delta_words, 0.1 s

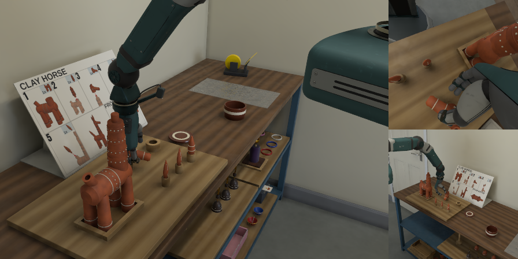R -139 539 910, 11 80 59, -14 60 -79, 44, tips 15 17 124, 21 76 125, 4 76 125. Base. Camera 648, 2 46 89, 100 -4 0

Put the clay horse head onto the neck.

R right 3 down 17 away 12 cw 1 close 1t500500500i500500500m500500500 B500500500
